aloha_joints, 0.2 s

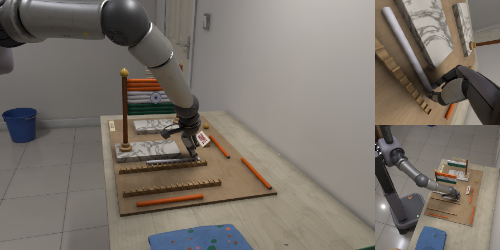R joints 120 75 12 87 123 15 108, 422 -454 824, 8 -42 -91, 67 70 -26, 2, tips 12 27 105, 14 47 105, 6 36 60, -9 34 54. Torso joints 838. Base. Camera -284 -854 1257, 79 49 -37, 54 -84 6
[2.095, 1.312, 0.206, 1.521, 2.150, 0.260, 1.880, 0.02, 0.012, 0.027, 0.105, 0.014, 0.047, 0.105, 0.006, 0.036, 0.060, -0.009, 0.034, 0.054, 0.838, 0.000, 0.000, 0.000]

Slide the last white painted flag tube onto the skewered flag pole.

[1.874, 1.295, 0.456, 1.383, 2.301, 0.342, 1.696, 0.00, 0.013, 0.029, 0.104, 0.013, 0.046, 0.105, 0.006, 0.036, 0.060, -0.009, 0.034, 0.054, 0.838, 0.000, 0.000, 0.000]
